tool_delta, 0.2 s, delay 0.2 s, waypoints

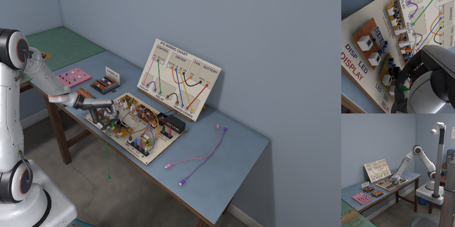R -191 866 839, 53 77 -36, 66 -10 75, 0, tips 20 53 153, 27 81 157, 9 64 89, -14 61 80, -31 59 72. Base. Camera 1719, 7 66 74, 99 -11 0

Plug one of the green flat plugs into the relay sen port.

R501499502501507500500t508524486i504475484m500500500r500500500l501500500 B500500500
